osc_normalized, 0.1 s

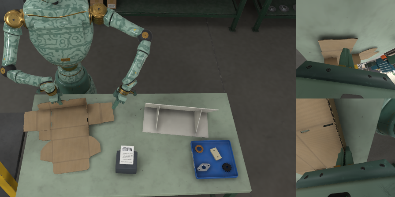R 403 -55 65, 1 23 -97, -100 0 -1, 3. L 486 276 72, 29 -51 -81, 94 0 33, 0. Base. Camera 1564 185 1699, -56 16 -81, 18 98 7

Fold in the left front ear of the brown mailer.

[0.000, -0.009, 0.028, 0.033, -0.001, 0.001, 0.99, 0.008, 0.008, -0.102, 0.000, 0.000, 0.000, 1.00, 0.000, 0.000, 0.000]
